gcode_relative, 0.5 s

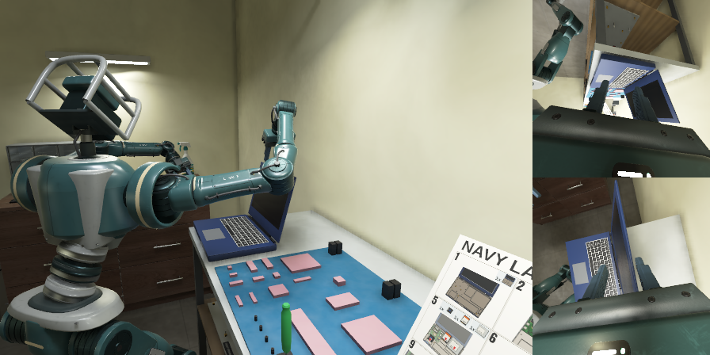R 492 -399 306, 39 32 -86, 64 -77 0, 49. L 552 26 164, -27 -68 -69, 79 -56 25, 43. Base. Camera -634 -749 490, 93 31 -21, 32 -95 -1

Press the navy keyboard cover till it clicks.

T1 G91 G1 X-81.5 Y37.1 Z23.6 A0.0 B0.0 C0.0 S80.3
T2 G91 G1 X4.6 Y10.0 Z13.8 A0.0 B0.0 C0.0 S80.2
